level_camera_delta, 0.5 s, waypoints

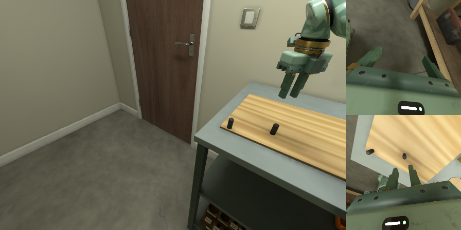R 356 217 435, 1 100 0, 99 -1 13, 28. L -285 855 -417, 29 51 -81, -82 -31 -48, 110. Base. Head -14 34. Camera 1238, 0 56 83, 100 0 0

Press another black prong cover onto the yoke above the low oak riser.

R500595500500500500500 L500500500 B500500500
